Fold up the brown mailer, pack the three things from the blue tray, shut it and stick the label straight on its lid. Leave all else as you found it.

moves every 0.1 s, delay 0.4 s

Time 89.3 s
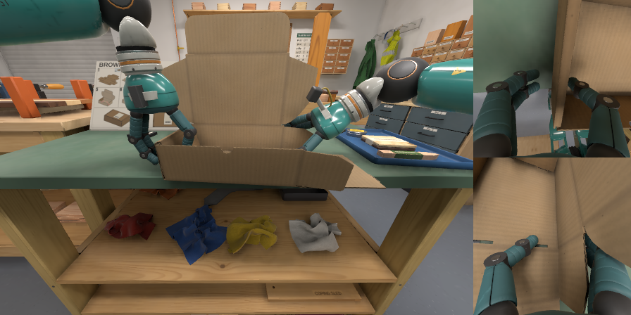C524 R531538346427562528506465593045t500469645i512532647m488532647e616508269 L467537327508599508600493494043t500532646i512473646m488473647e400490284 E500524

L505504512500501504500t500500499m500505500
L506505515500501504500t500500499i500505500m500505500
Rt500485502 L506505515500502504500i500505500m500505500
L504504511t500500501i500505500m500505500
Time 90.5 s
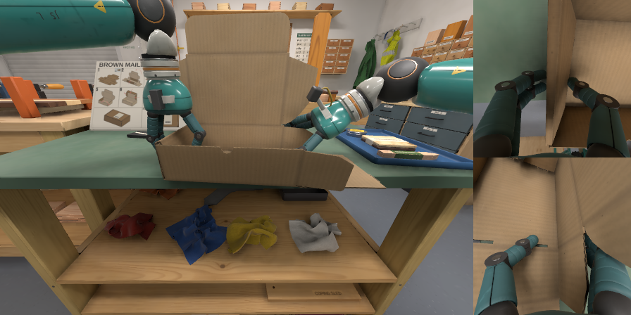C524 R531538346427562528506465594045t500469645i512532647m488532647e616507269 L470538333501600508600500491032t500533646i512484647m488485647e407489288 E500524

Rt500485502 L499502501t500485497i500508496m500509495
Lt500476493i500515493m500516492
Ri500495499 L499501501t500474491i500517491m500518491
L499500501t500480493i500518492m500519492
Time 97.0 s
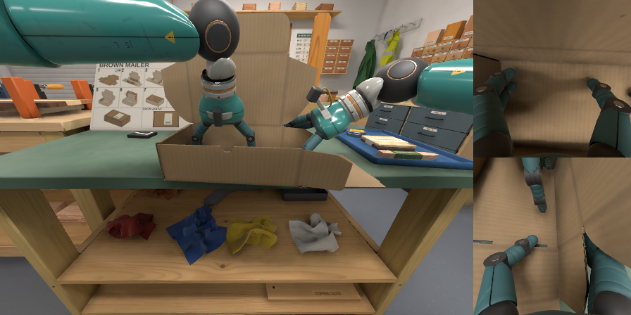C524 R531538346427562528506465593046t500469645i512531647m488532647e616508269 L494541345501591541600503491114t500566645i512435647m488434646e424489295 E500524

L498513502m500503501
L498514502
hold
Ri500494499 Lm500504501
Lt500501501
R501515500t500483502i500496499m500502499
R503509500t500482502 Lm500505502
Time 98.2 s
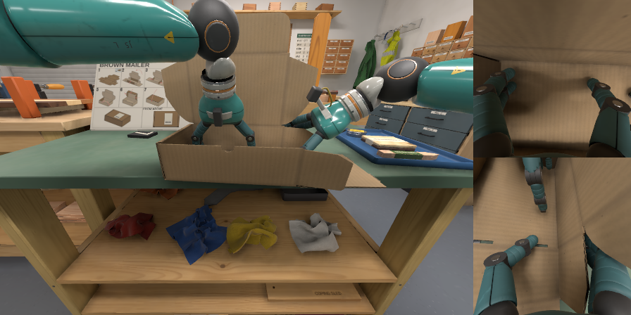C524 R531538346427563528506465593047t500468645i512532646m488533646e616507269 L494541345501591541600503491114t500566646i512435647m488434646e424489295 E500524

R522502490488493492500t500531494i500487497m500485497
R502499473497500484500t500500499i500505500m500502500
R485499465504506477500t500497501m500506501 Lt500501499m500507502
R473499468509508475500t500491502
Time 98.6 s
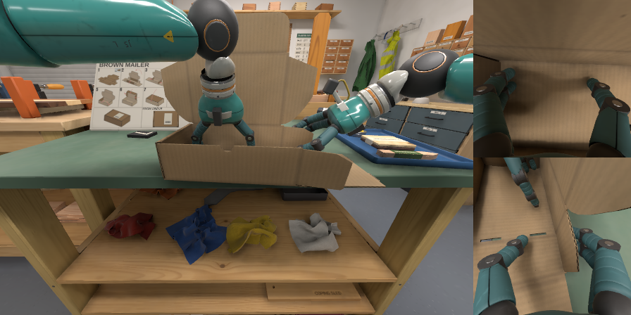C524 R541536346428563528523483596060t500454646i512530646m488533646e621505265 L494541345501591541600503491114t500565646i512435647m488434646e424489295 E500524

R464500479512509478500i500503500 Lm500507502
R459500492514509483500
R459501506513508488500 Lm500508502
R461501517512506491500i500499500
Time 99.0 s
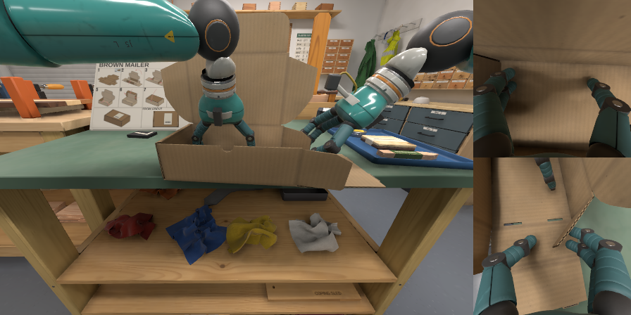C524 R541536334446580528520480596050t500465645i512534646m488531646e625496266 L494541345500591541600503491114t500566646i512435647m488434647e424489295 E500524

R470502524510505492500i500499500
R482501527508503493500 Lt500500501
R492502519504502496500i500499500 Lm500508502
R498502509 Lt500499501
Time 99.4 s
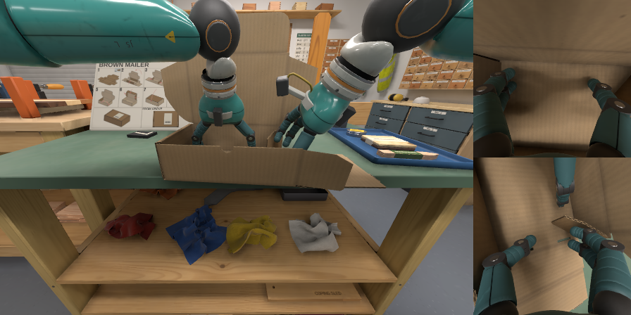C524 R525535332470582549524457587051t500466645i512535646m488533646e614496277 L494541345500591541600504492115t500566645i512435647m488434646e424489295 E500524

R509495497498499500500i500501501
R521484488495498500500
R527469486488503503500e521479493 Lm500508503
R527458489480511506500 Lt500498501m500509503
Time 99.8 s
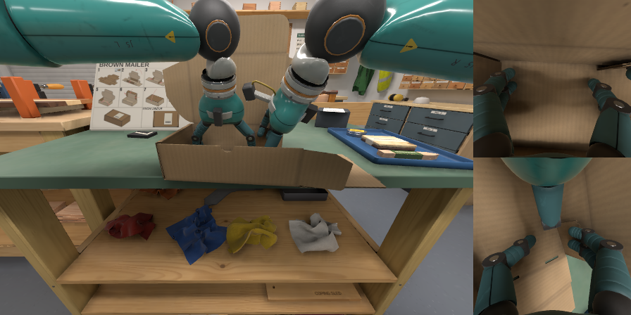C524 R518535340479578558524446581050t500465645i512533646m488533646e602498285 L494541345500591541600504492115t500567645i512435647m488435646e425489295 E500524

R526461485477519508500
R527473478478526509500
R529486470481533509500
R529496464484538508500
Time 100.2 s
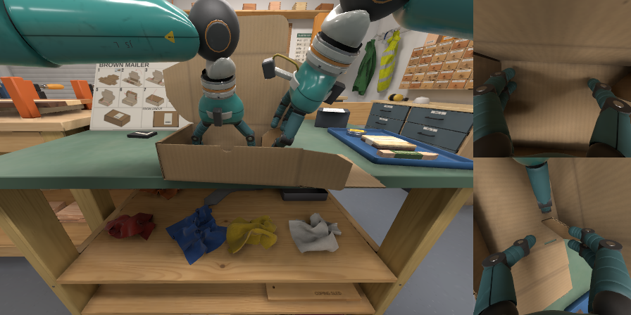C524 R525527336478583552525453585051t500465645i512533647m488533646e608493283 L494541345500591541600503491115t500567645i512435647m488434646e424489295 E500524

R527504460487541507500
R524510458488543507500 Lm500510503
R520518457489544509500
R516525457490544511500
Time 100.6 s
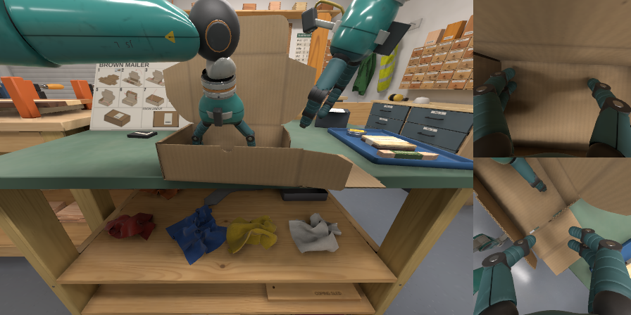C524 R539515324482593531566488574051t500465645i512534647m488533646e613485281 L494541345500591541600503491115t500566646i512435647m488434646e424489295 E500524

R510531468495534507500 Lm500511503
R503534485500521500500 Lm500511502
R498534503502510497500 Lt500498500
R496531516503504497500
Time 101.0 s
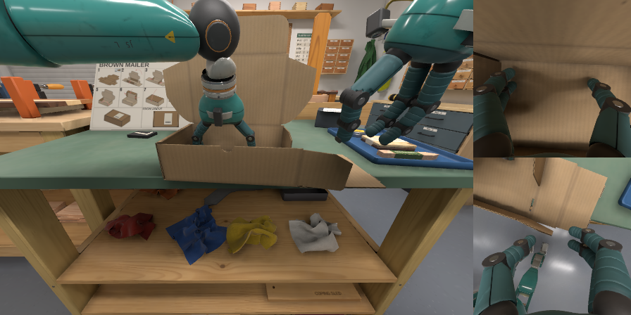C524 R549520305488596525598507521051t500465645i512534647m488533646e623486272 L494541345500591541600503491115t500566646i512435647m488434647e424489295 E500524

R500521525
R505509529500500500500 Lt500497501m500511503
R504502531499500503500 Lm500512503
R500500532499500506500
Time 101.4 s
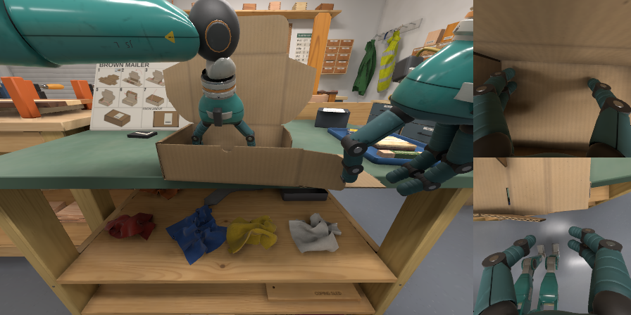C524 R550533300494596528599509493051t500465645i512534647m488533646e625494266 L494541345500591541600503491115t500567645i512435647m488435646e424489295 E500524

R490498531495499509500
R481496530491498511500
R472495525487497508500 Lt500497501
R466495517485497504500
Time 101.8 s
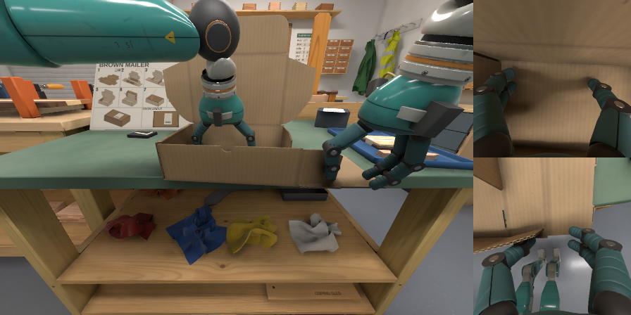C524 R551537311492596529599510493051t500465645i512534647m488533646e623496267 L494541345500591541600504492115t500567645i512435647m488434646e424489295 E500524

R462497505487497499500 Lt500496502m500513504
R463500493490498496500
R470502485493499495500t500499501
R480503482495500496500 Lt500496501
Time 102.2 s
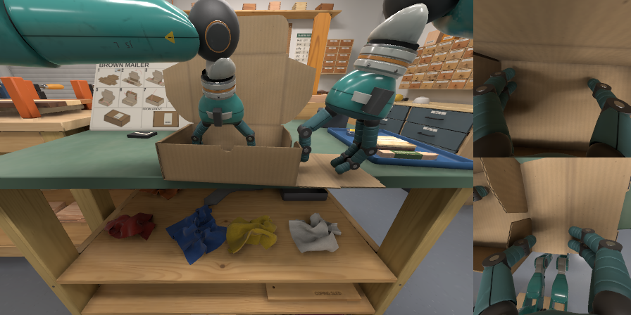C524 R541535322480597513597521493051t500466645i512534647m488533646e617497274 L494541345500591541600503491115t500566645i512435647m488434646e424489295 E500524

R490503487e493498505 Lm500514503
R497502496t500499500e500496502
R504493504501499502500e509489499
R512482510504500504500e517485494
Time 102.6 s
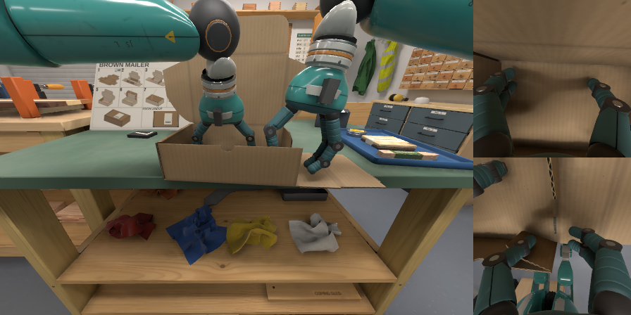C524 R528535317484599500599516493051t500465646i512534647m488533646e602498285 L494541345500591541600503491114t500566646i512435647m488434647e425489295 E500524

R520470505509501505500
R526464493512502505500 Lm500514502
R535475483513506506500
R544493479513509508500e555499446 Lm500515502
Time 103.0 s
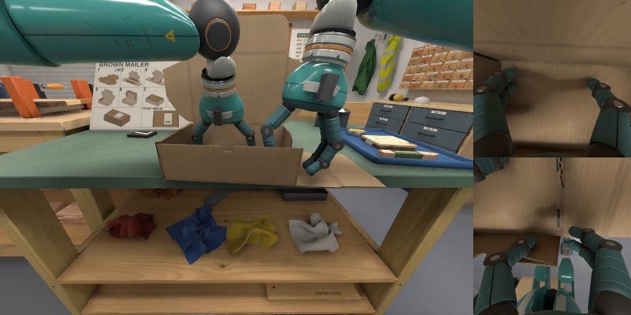C524 R527534315484599499598516493051t500466646i512534647m488533646e601496286 L494540345500591541600503491114t500566646i512435647m488434647e424488295 E500524

R545509480511509508500e553503436 Lt500495501
R541516483509509507500t500501500 Lm500515503
R536520486509508506500
R532527489508508506500
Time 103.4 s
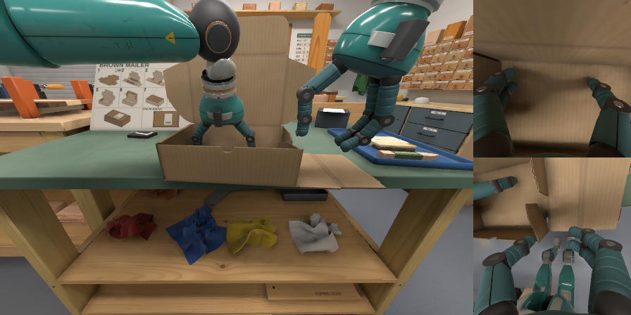C524 R540521312475595519596527490052t500465646i512534647m488533646e617489277 L494541345500591541600503491115t500567645i512435647m488435646e425489295 E500524

R528534491507507505500
R525537493506507504500 Lt500494502m500516504
R522537495506506504500
R514525497504504502500
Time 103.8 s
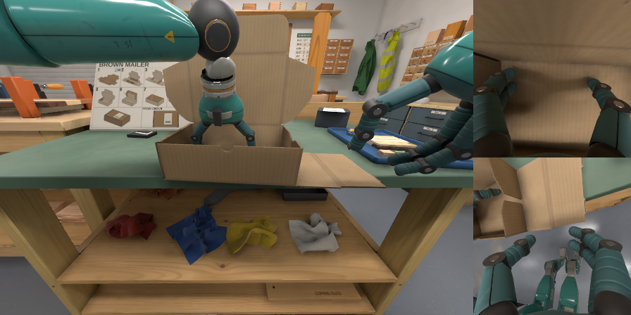C524 R557527305469588536591539484051t500465646i512534647m488533646e637487249 L494541345501591541600503491115t500567645i512435647m488434646e424489295 E500524

R505511499
Lm500517504
Lt500494501
R500503502t500502500i500498500m500499501
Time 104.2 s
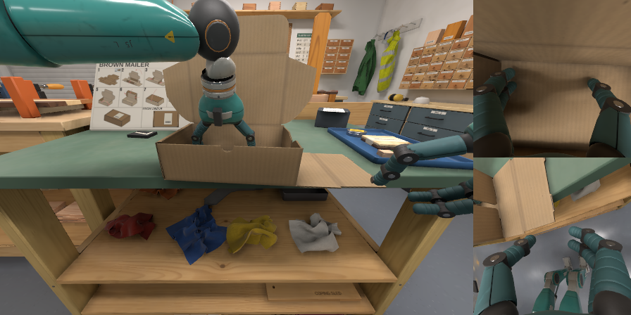C524 R566540302467582546587546480051t500465646i512534647m488533646e643485229 L494541345501591541600503491115t500566645i512435647m488434646e424489295 E500524

R500512502500501500500t500504499i500497499m500498500
R500524502500502499500t500502499i500498499
R501533507500502499500i500499500m500499500
R501535514t500499500 Lm500518504
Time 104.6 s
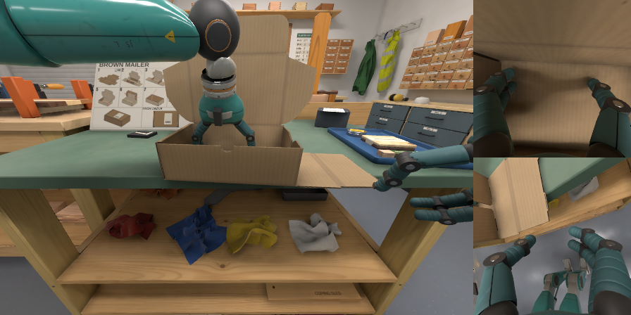C524 R567542302468582548586546479051t500465646i512534647m488533646e643486227 L494541345500591541600503491114t500566645i512435647m488434647e424489295 E500524

R502517517
R504494517 Lm500518503
R503474511
R499464504500500499500
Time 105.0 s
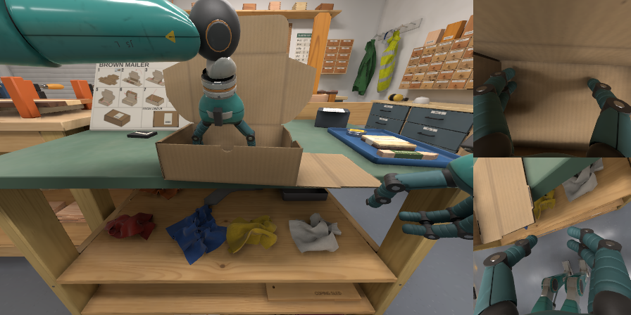C524 R567553303470582549586545478047t500468645i512532646m488532646e641495226 L494541345500591541600504492115t500566645i512435647m488434647e425489295 E500524

R494460502500500498500 Lt500493502m500518503
R489461502499500498500
R483463503498500498500
R479466504497499497500t500499501
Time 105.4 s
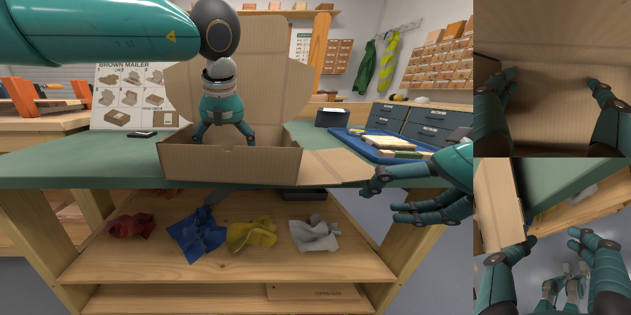C524 R568550308470582549586545478047t500467645i512532647m488532647e641496229 L494541345500591541600504492114t500566645i512435647m488435647e425488295 E500524

R475468504496499496500 Lm500518503
R472471505496499495500
R467475504498500493500 Lm500519503
R464479504499501492500 Lt500492502
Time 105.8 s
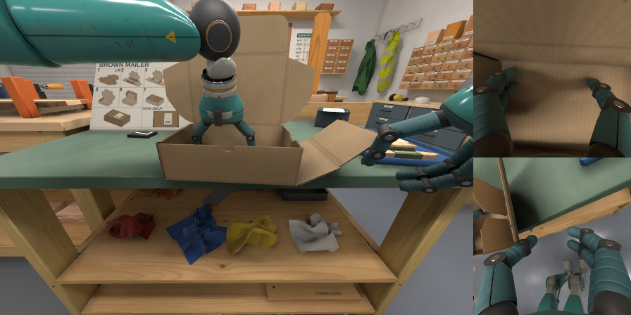C524 R563532308473583548588542478047t500468645i512532647m488532647e641489237 L494541345500591541600504492115t500567645i512435647m488435647e425489295 E500524

R469482509499498494500
R479485515497494496500t500498500
R492490521492487500500
R498492526489483504500
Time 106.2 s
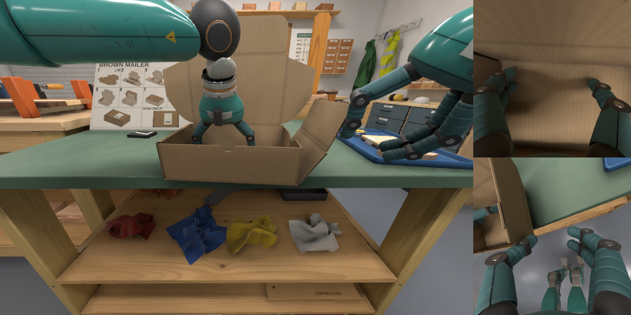C524 R553522309478587545591534477047t500468646i512532647m488532647e632490257 L494541345500591541600504492115t500567645i512435647m488435647e425489295 E500524

R488493520491488503500
R472496510496495498500 Lt500491502
R465502506496498493500t500499499
R467508508493499490500e459490534
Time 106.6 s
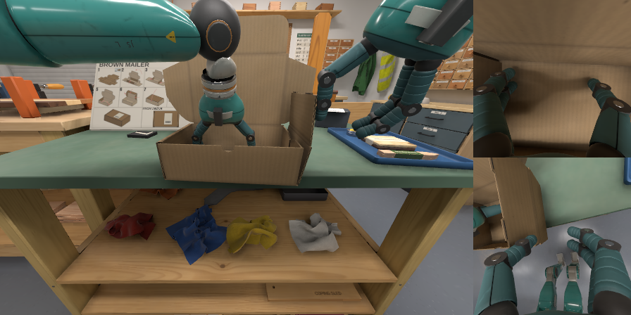C524 R543515314480590538595528484048t500467646i512532647m488532647e622489272 L494541345500591541600504492115t500567645i512435647m488435647e425489295 E500524

R474516510490499486500e460480532
R482523511489499482500t500495501e462475527
R495521510491500486500t500495501e477479516
R506514508494500493500t500496501e495484505
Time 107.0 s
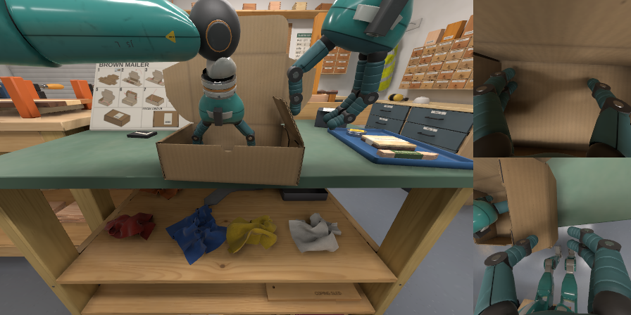C524 R534513319478594526597525493046t500469645i512532647m488532647e612488281 L494541345500591541600504492114t500566645i512435647m488435647e425489295 E500524

R509514505496501498500e503495499
R504516504t500500501
R499517503500500500500
R497518502t500501501
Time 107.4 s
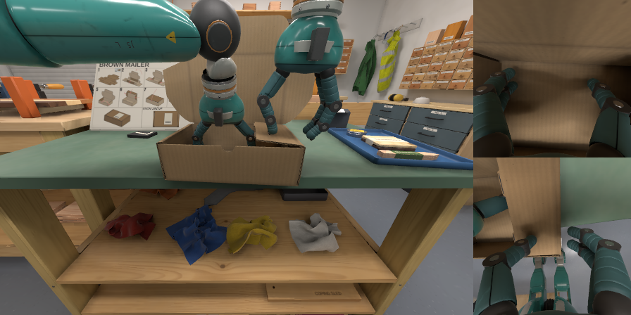C524 R528521322500599512600501492049t500466645i512532647m488532647e597479292 L494541345500591541600504492114t500566645i512435647m488436647e425488295 E500524

R498516502t500501501
R500514502t500501500 Lm500518503
R501509502
R501506502
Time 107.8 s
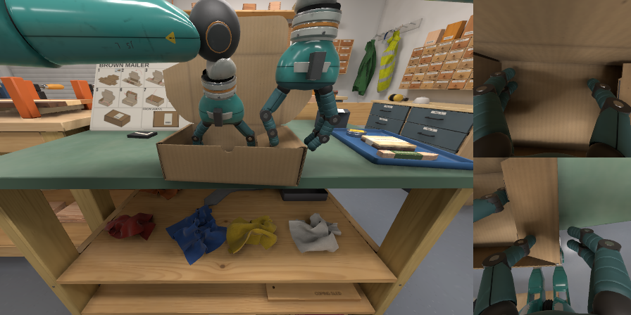C524 R529527323500600509600500492049t500465646i512532647m488532647e598479292 L494541345500591541600504492114t500566646i512435647m488436647e425489295 E500524

hold
hold
R502507505499500500500i500496500m500497500
R502511509498500500500i500495500m500495500
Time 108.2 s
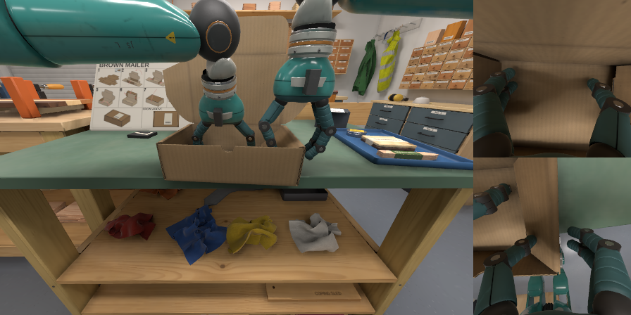C524 R529531323500600510600501492048t500467646i512532647m488532647e598482292 L494541345500591541600504492114t500566646i512435647m488436646e425489295 E500524

R503514512i500495500m500495500
R503514513i500495500m500495500
R503513512i500495500m500495500
R503512511i500495500m500495500
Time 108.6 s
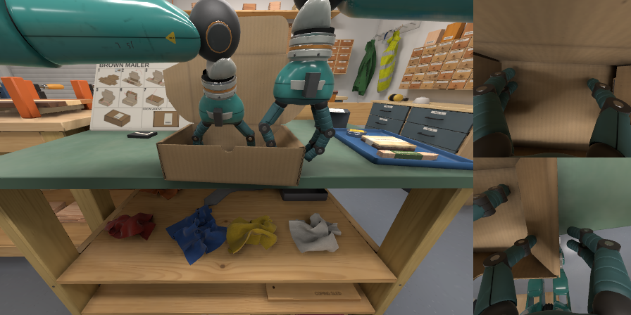C524 R529533324500600509600501492047t500466646i512530647m488531647e598482292 L494541345500591541600504492114t500566646i512435647m488436647e425489295 E500524

R502508507t500501500i500495500m500495500
Ri500495500m500495500
Ri500495500m500495500 Lm500517504
Ri500495500m500495500
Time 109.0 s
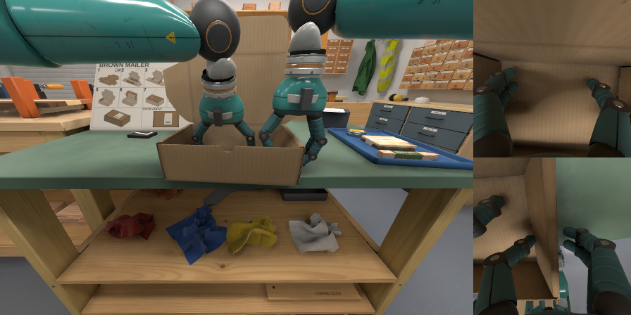C524 R530538329500600508600501492042t500466646i512524647m488525647e597484292 L494541345500591541600504492114t500566646i512435647m488436647e425489295 E500524

Ri500495500m500495500
Ri500495500m500495500
R501502502i500495500m500495500
R502502502i500494500m500495500
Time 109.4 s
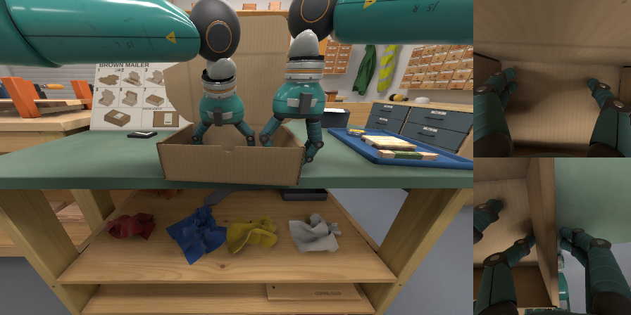C524 R530539330500600508600500492036t500466646i512519647m488519647e596485292 L494541345500591541600504492114t500566646i512435647m488435647e425489295 E500524

R502502502i500494500m500495500 Lm500517503
R502502502i500494500m500495500
R503502502t500501500i500499500m500495500
Rm500494500
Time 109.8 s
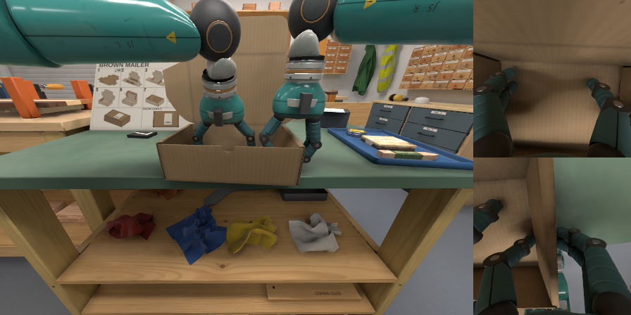C524 R530539330500600508600500492031t500465646i512513647m488514647e597485292 L494541345500591541600504492113t500566646i512435647m488435647e425489295 E500524

R502501502i500498499m500499499
R502501502t500512497i500491496m500493496
Rt500522494i500484493m500487493
Rt500529491i500481491m500483491 Lm500517502
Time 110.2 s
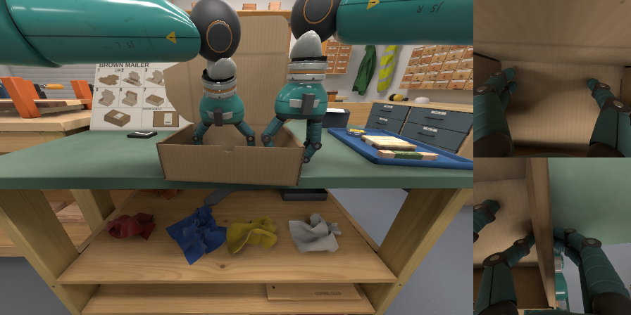C524 R531539330500600508600500492027t500465646i512509647m488509647e597485291 L494541345500591541600504492113t500566646i512435647m488435647e425489295 E500524

Lt500493502
Ri500482491m500483491
Rt500524492i500481491m500482491
Ri500481491m500482492
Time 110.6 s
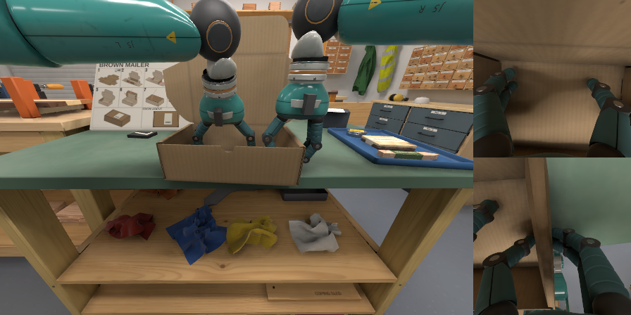C524 R532539330500600508600500492022t500466645i512506646m488506645e598485291 L494541345500591541600504492113t500566646i512435647m488435647e425489295 E500524

Ri500481491m500482492
R500501502500500500500
Rt500516494 Lt500493501
hold
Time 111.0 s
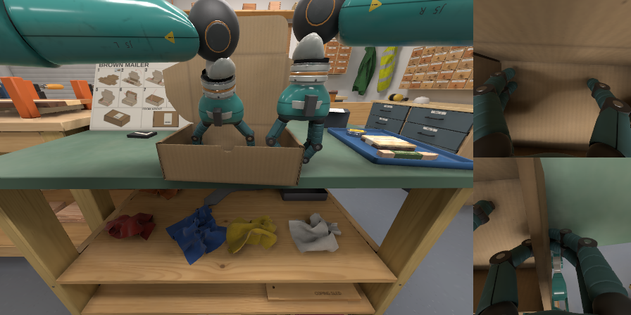C524 R533540330501600508600500492004t500480643i512501644m488501644e598485291 L494541345500591541600503492113t500566646i512435647m488435646e424489295 E500524

Lm500517504
Rt500515495i500486493m500487493
Rt500507498i500494497m500495497
Rt500499500i500501500m500501500 Lm500518504
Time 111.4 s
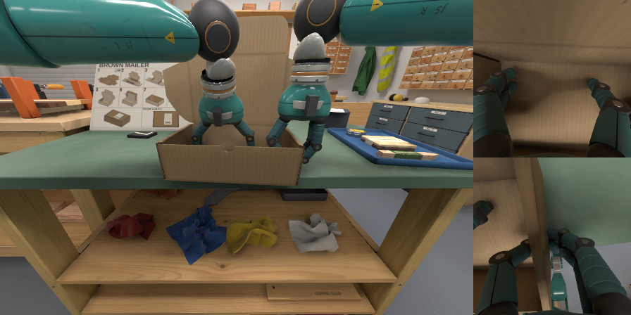C524 R533539330501600508600499491004t500478643i512499645m488499644e598485291 L494541345500591541600503492113t500566646i512435647m488435646e424489295 E500524

Rt500498500i500502500m500502500
Rt500497500i500503500m500503500
Rt500496500i500503500m500503500
Rt500489501i500519501m500519501 Lm500518503
R499501501t500480502i500537500m500529501
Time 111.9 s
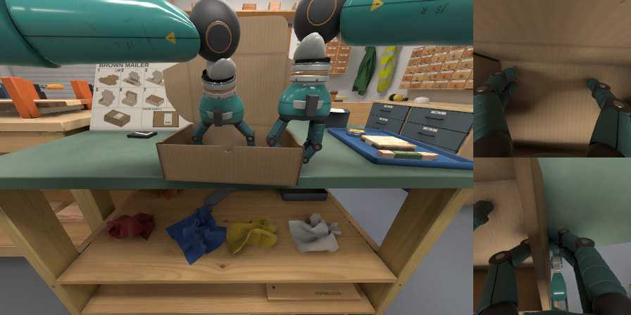C524 R533539330501600508600499491005t500477644i512499645m488500645e598485291 L494541345500591541600504492113t500565645i512435647m488435647e425489295 E500524

Ri500531500m500531501
Rt500490501i500520501m500521501 Lt500493502
Rt500499500
Rt500504500i500502501
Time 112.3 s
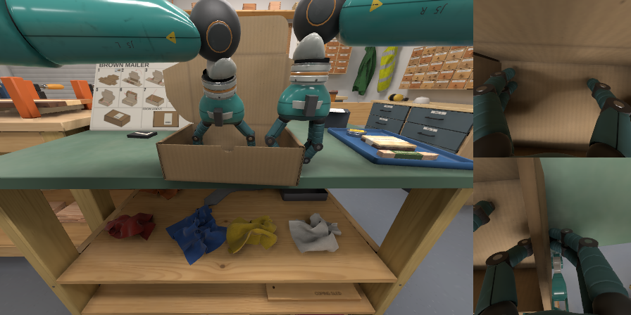C524 R533539330501600508600500492012t500474644i512503645m488503645e598485291 L494541345500591541600504492113t500566645i512435647m488435647e425489295 E500524

Rt500506500 Lt500493502
Rt500506500
hold
R498494502
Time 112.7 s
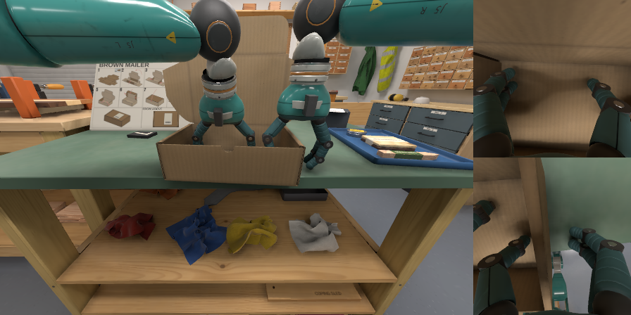C524 R533539329501600508600500492062t500456646i512535647m488534647e598485291 L494541345500591541600504492114t500566645i512435647m488436647e425489295 E500524

R495485502
R495479502 Lm500517503
R496480501
R501477501
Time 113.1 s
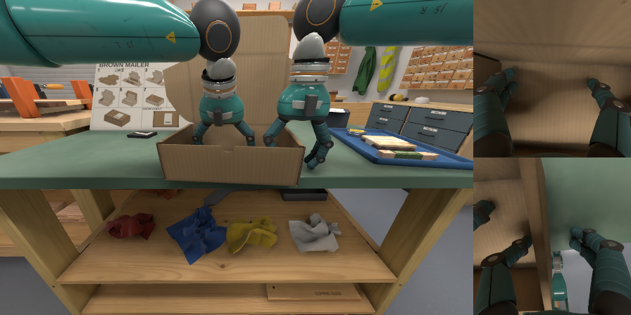C524 R533539329501600508600500492056t500462646i512536647m488536647e598485291 L494541345500591541600504492114t500566646i512435647m488436647e425489295 E500524

R506475500
R514476500
R521483500499499500500
R519495500
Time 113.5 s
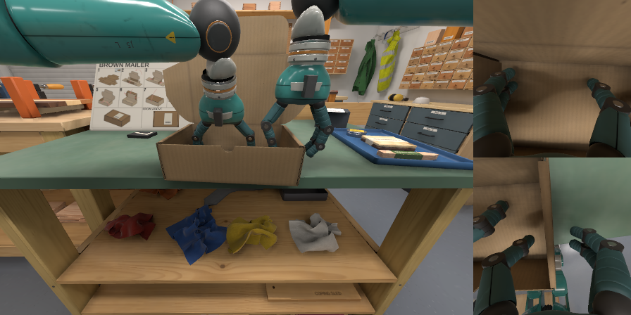C524 R531531330501600508600500492055t500463646i512536647m488536647e597481292 L494541345500591541600504492114t500566646i512435647m488436647e425489295 E500524

R511509501
R503515501500500500500
R500515502
R501515502 Lt500493501
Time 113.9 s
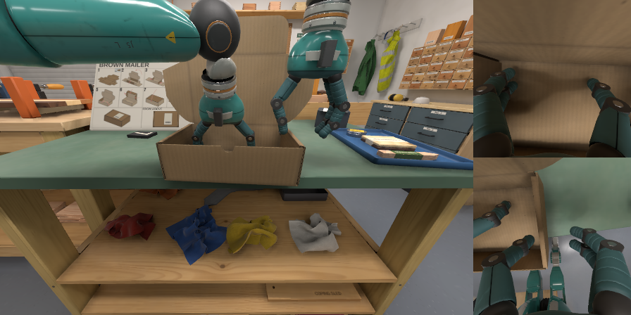C524 R536522329501600508600500492055t500463646i512536647m488536647e601476290 L494541345500591541600504492114t500566646i512435647m488436647e425489295 E500524

Lm500516503
Rt500498501
R502512501
R502511501498501498500
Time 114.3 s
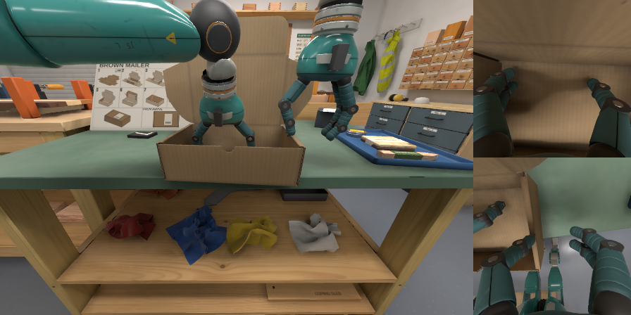C524 R538524329499600509600502492054t500464645i512536647m488536647e604477289 L494541345500591542600504492114t500566646i512435647m488436647e425489295 E500524

R509500501499501505500t500498502
R517486501500502513500
R521474501500505521500
R520468502499508527500t500501500 Lt500493502m500516503
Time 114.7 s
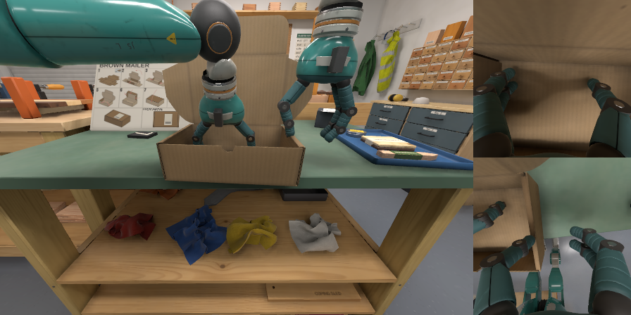C524 R538524329498600509600503493055t500464644i512536647m488536647e604478289 L494541345500591542600504492114t500566645i512435647m488436647e425489295 E500524

R519468502497511531500
R517468503495514533500t500501499
R514469506492516535500
R510469509490516535500
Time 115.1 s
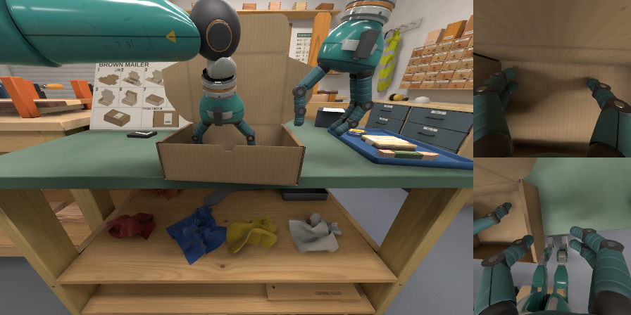C524 R544518329480598509597521489057t500462646i512536647m488536647e614477281 L494541345500591541600504492114t500566645i512435647m488435647e425488295 E500524

R505469518488515535500
R500469528485513536500
R492470540482511535500
R485472549481509533500
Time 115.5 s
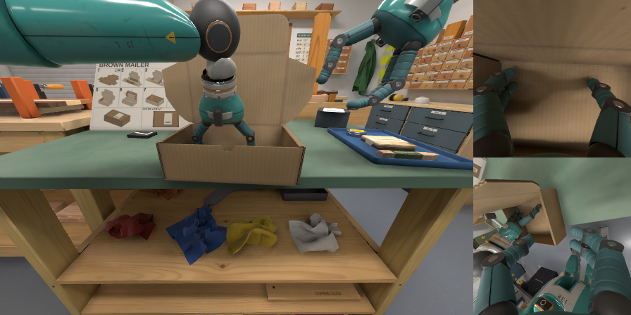C524 R550503329439578511572561469056t500463646i512536647m488536647e628479266 L494541345500591541600504492114t500566645i512435647m488435647e425489295 E500524

R476479544487505524500
R469489533495502513500
R463498520502501504500
R459505512505500499500 Lm500515503
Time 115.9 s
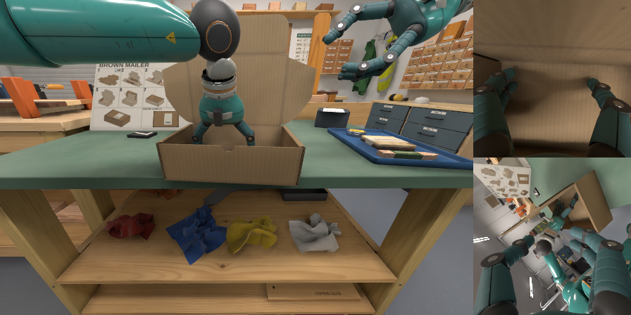C524 R550490338412546514532578446056t500463645i512536647m488536647e627487266 L494541345500591541600504492114t500566645i512435647m488435647e424489295 E500524

R467507503510498497500
R480506497516497497500
R493506493526495496500
R500506491535493494500
